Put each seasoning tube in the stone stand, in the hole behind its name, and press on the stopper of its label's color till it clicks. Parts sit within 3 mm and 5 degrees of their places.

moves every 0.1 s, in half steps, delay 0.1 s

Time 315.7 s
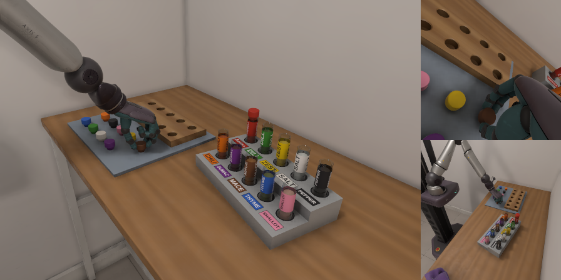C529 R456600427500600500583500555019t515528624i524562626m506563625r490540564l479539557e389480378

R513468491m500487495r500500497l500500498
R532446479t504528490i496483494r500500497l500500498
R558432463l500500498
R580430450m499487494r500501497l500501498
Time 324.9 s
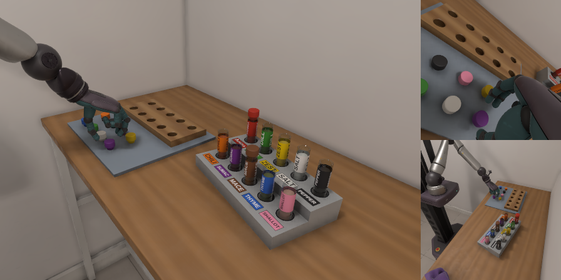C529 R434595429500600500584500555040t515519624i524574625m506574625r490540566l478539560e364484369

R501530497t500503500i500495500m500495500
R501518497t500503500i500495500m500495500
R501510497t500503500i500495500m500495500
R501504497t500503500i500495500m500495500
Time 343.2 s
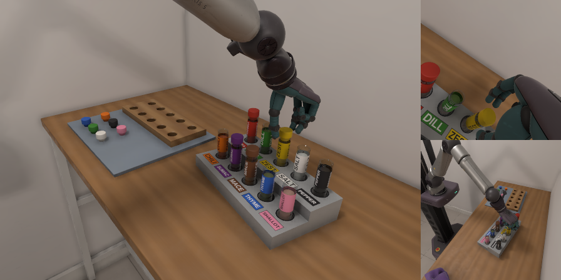C529 R543571398500600500584500555045t515517624i523577625m506576625r490541562l478540557e451473352

R424450528e428464513
R390470539r500500502l501500501e412462517
R368490546r500500502e406466519
R364506546e408472518
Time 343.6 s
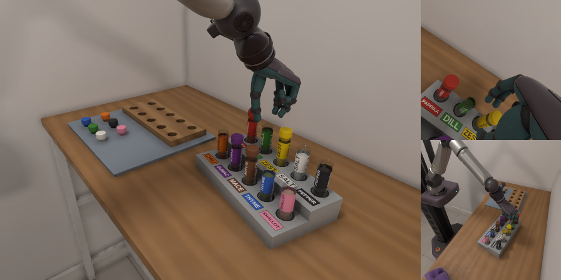C529 R528565404500600500584500555044t515517624i524576625m506576625r490541565l479539559e438467354

R364514546r500499501e409480520
R364520546e409486525
R364522546e407492526
R364526546e405498529
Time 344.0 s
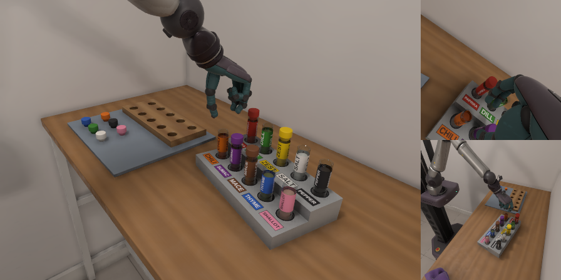C529 R505568412500600500584500555044t515517624i524576625m506576625r490540566l479539559e422464358

R366526545e401506531
R367528547
R367530547
R366532545
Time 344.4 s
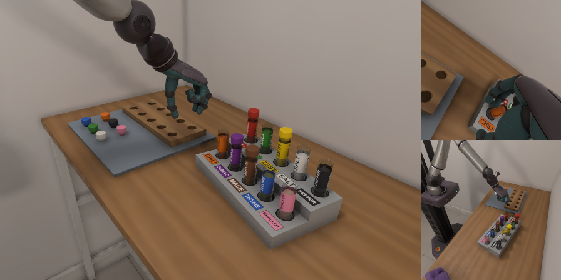C529 R482573420500600500584500555044t515517624i524576625m506576625r490540566l479539559e405465363

R366532545
R366532545
R367534544
R368536546
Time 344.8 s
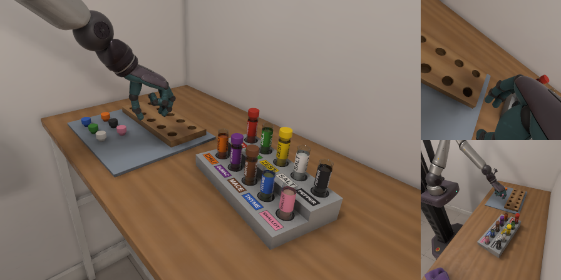C529 R459579428500600500584500555044t515517624i524576625m506576625r490540566l479539559e386471367

R368538546
R370542545
R371546542
R384552538
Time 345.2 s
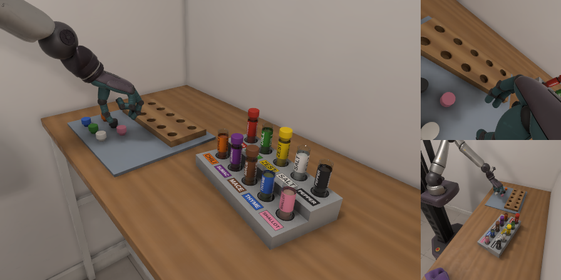C529 R437586437500600500584500555044t515517624i524576625m506576625r490540566l479539559e366481368

R407554530
R440546520
R469528509
hold
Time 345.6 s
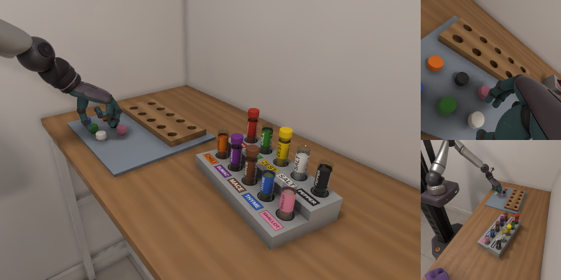C529 R425594441500600500584500555044t515517624i524576625m506576625r490540566l479539559e357490369

hold
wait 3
R503498496
hold
hold
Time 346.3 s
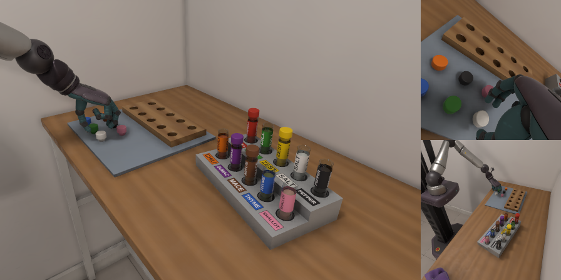C529 R425594441500600500583500555044t515517624i524576625m506576625r490540566l479539559e357490369

hold
R502498499
hold
hold
R501512497t500504500i500495500m500496500
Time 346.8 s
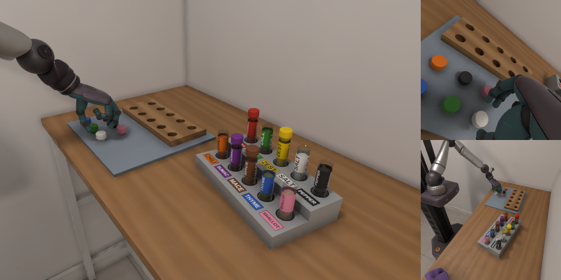C529 R425594441500600500584500555044t515517624i524576625m506576625r490540566l479539559e357490369

R501526497
R501534497t500504500i500495500m500496500
R501530497t500503500i500495500m500496500
R502518499t500503500i500495500m500496500
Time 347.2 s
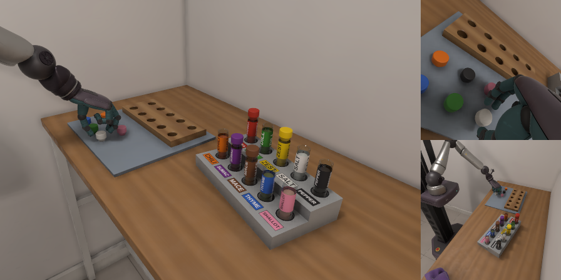C529 R425599441500600500584500555034t515522624i524570625m506572625r490540566l479539559e357492371

R501510497t500503500i500495500m500496500
Rt500503501i500494500m500496501
Rt500503500i500494500m500496500
Rt500504500i500494500m500495500
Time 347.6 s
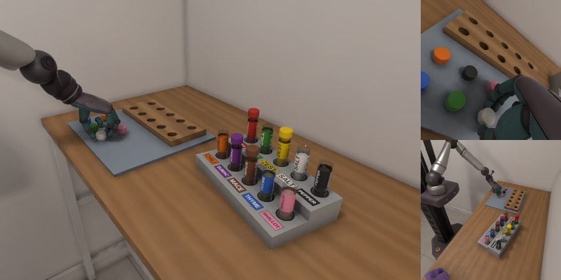C529 R425600441500600500584500555025t515525625i524563626m506566625r490540566l479539559e357493372

Rt500501500i499499500m500495500
Rm500495500
Rm500498500
Rt501512497i499492498m500496498r500500499
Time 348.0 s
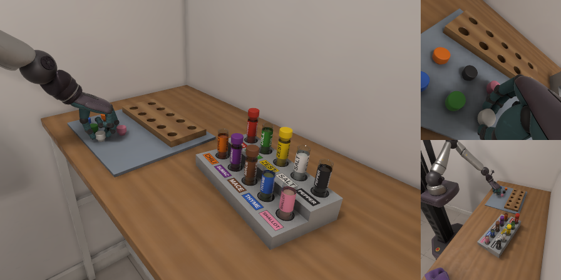C529 R425600441500600500584500555023t515524625i524563626m506562626r490540566l479539559e357493372

Rt501521494i499488496m500493496r500500497l500500497
Rt501522493i499487496m500492496
Ri498488496r500500497
R507486496t502522493i497488496m500491496r500500497l501501498
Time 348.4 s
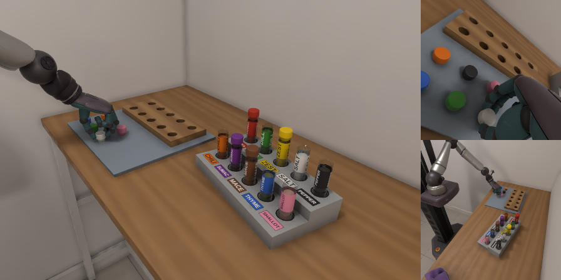C529 R425600441500600500584500555020t515527624i525561626m506562625r490540563l479539556e357493372

R518462491m500490496l501501498
R540438481i497487496r500500497l501501498
R568424467t503522493r500500497l500500498
R596424455
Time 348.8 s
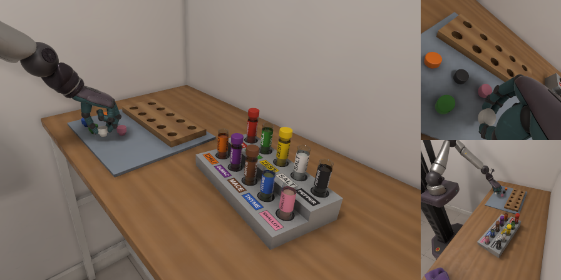C529 R429594440500600500583500555020t515527624i524561626m507562625r490540560l479540554e359489370

R614430445m499490496r500501498l500500498
R620440444
R623448443t503524492i498486495m499489495l500501498
R625452442r499501499
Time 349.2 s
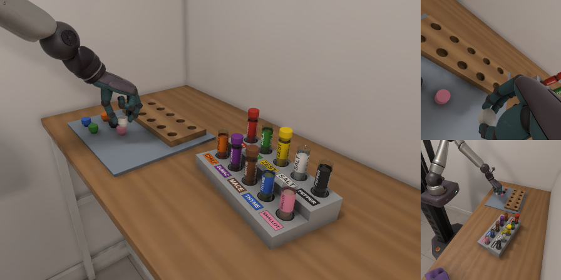C529 R447583431500600500583500555020t515527624i524561626m506562625r491541557l479540552e373476367

R626456439
R626458439r499501499l500501500
R626460439t503522493i497487495m500490496r500502499
R629462440e606470465
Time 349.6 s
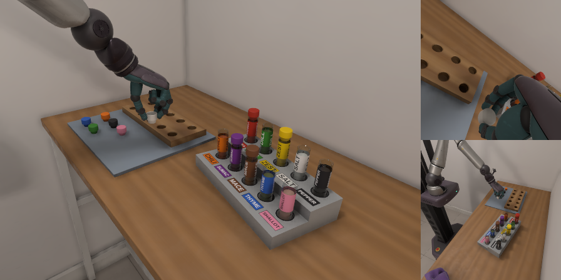C529 R471575420500600500583500555019t515527624i525561626m506562625r490542556l478542551e397465362

R629464440e603476464
R631466439e601482464
R630468437e598486463
R630468437e595492462
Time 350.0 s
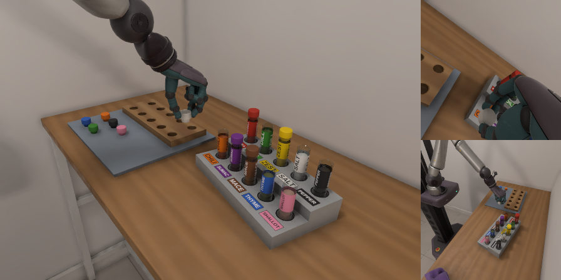C529 R493569410500600499583500555019t515527624i524561626m506562625r490543556l478542551e415461355

R630470437e591500466
R630472437
R630474437
R630478437
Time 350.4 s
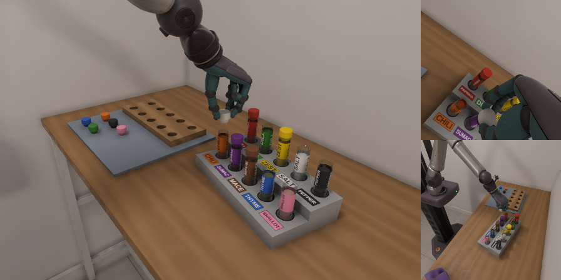C529 R515565400500600499583500555019t515527624i524561626m506562625r490543556l478542551e429462350

R630482437
R631490439
R631498439
R615514445t504524492
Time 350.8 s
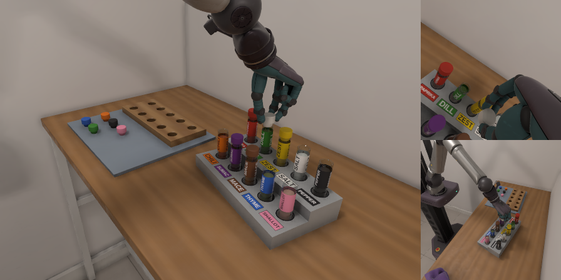C529 R537563390500600499583500555019t515527624i524561626m506562625r490543556l478542551e444466346

R590530456t504527491i497485495m500488495
R557534470t504529489i497483494m499487494
R527524483t504531488i497483493m499486493
hold
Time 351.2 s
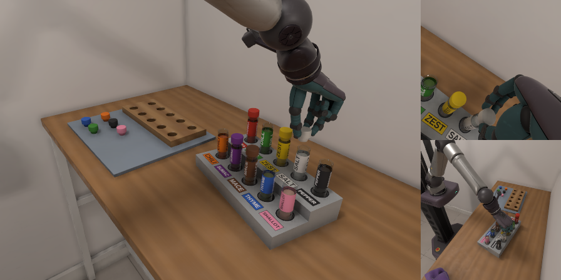C529 R550568384500600500583500555019t515528624i525561626m505562625r490543556l478542551e455472344

hold
Rt503523493i497487495m500490496
Rt503522493m500491496
hold
hold
